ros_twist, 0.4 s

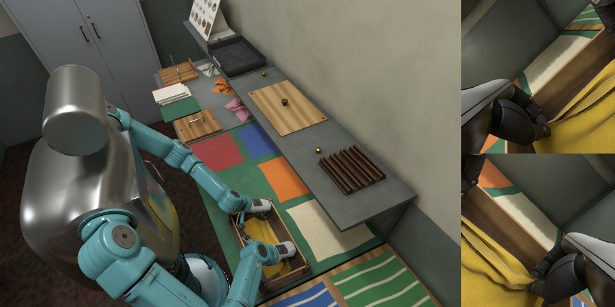R 464 -236 54, 9 0 -100, 100 0 9, 0, tips 10 39 123, 17 51 124, 5 56 125. L 466 -56 56, 9 0 -100, -100 1 -9, 0, tips 16 -40 124, 21 -55 124, 4 -52 121. Base. Camera 248 -571 1064, 16 66 -73, 93 -36 -12

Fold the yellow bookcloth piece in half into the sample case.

right_twist: {linear: {x: -0.019, y: -0.001, z: 0.131}, angular: {x: 0.00, y: -0.04, z: 0.00}}
right_gripper: {position: 0.000}
right_thumb: {thumb_x: 0.000, thumb_y: 0.000, thumb_z: 0.000}
right_index: {index_x: 0.000, index_y: 0.000, index_z: 0.000}
right_middle: {middle_x: 0.000, middle_y: 0.000, middle_z: 0.000}
left_twist: {linear: {x: -0.019, y: 0.000, z: 0.131}, angular: {x: 0.01, y: -0.04, z: 0.02}}
left_gripper: {position: 0.000}
left_thumb: {thumb_x: 0.000, thumb_y: 0.000, thumb_z: 0.000}
left_index: {index_x: 0.000, index_y: 0.000, index_z: 0.000}
left_middle: {middle_x: 0.000, middle_y: 0.000, middle_z: 0.000}
cmd_vel: {linear: {x: 0.000, y: 0.000}, angular: {z: 0.000}}
